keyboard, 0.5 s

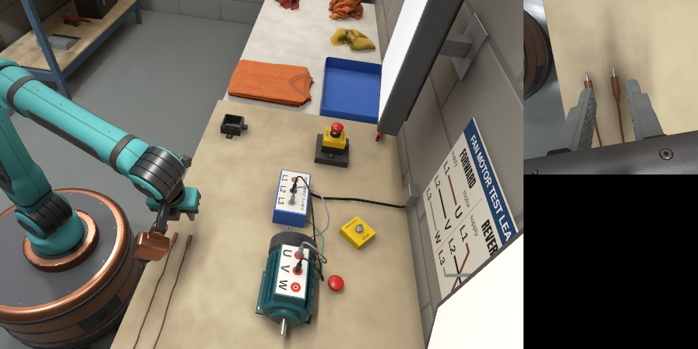R -151 731 512, 9 97 24, 99 -8 -7, 31. Camera 837, 5 74 67, 100 -6 0

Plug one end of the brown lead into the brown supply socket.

> a22 f36 s22 i7 e3 j2
